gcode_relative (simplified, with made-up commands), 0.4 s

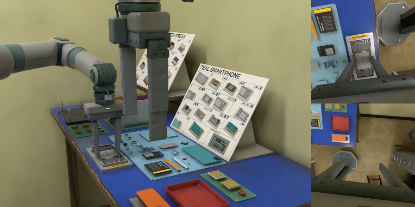R 387 -350 1119, 0 0 -100, 0 -100 0, 128. L 452 241 833, 0 0 -100, -100 -8 0, 61. Base. Camera 219 -871 1285, 33 91 -25, 94 -35 -2

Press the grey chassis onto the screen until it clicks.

T1 G91 G1 X0.3 Y-0.2 Z-0.2
T2 G91 G1 X0.4 Y-0.4 Z-0.1
